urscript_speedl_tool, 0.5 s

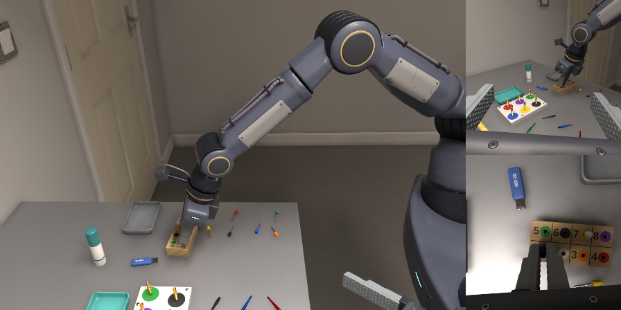R -134 600 635, -36 93 -1, -1 0 100, 7. L 99 418 309, -72 7 69, 70 12 71, 110. Camera 647, -2 53 85, 100 4 0

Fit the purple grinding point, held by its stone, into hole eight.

speedl(in_tool([0.026, 0.009, -0.063, 0.00, 0.00, 0.00]), a=5) # right
rq_move(255) # right
speedl(in_tool([0.000, 0.000, 0.000, 0.00, 0.00, 0.00]), a=5) # left
rq_move(0) # left
